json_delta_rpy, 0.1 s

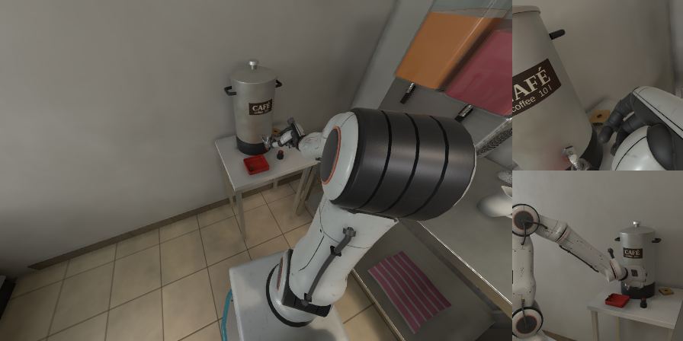R 637 -143 177, 60 52 -60, 66 -75 0, 23, tips 24 35 155, 24 97 156, 9 62 104, -14 58 90, -31 56 81. Base. Camera 17 134 692, 64 -19 -74, -28 -96 0

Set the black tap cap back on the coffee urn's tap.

{"arm": {"position": {"x": -0.5, "y": -0.4, "z": 0.2}, "thumb": {"thumb_x": 0.0, "thumb_y": 1.2, "thumb_z": 0.0}}}
